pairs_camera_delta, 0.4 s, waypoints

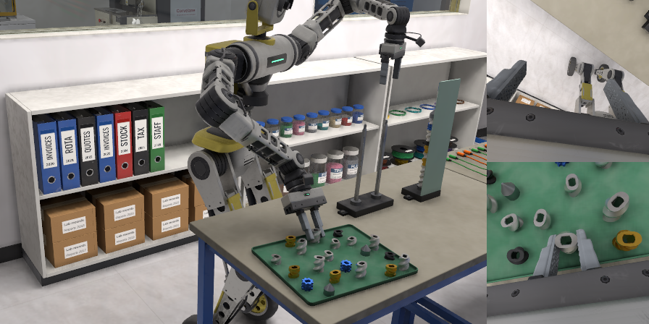R 192 194 1514, 29 92 -27, -87 14 -46, 25. L 504 -290 1955, -4 93 36, -56 27 -78, 110. Base. Camera 741, 4 -93 -36

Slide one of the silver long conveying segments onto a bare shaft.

R: position x=+22 y=-134 z=-24 rotation rx=-3.5 ry=+0.4 rz=-1.9 grip=-25 | L: position x=+0 y=+0 z=+0
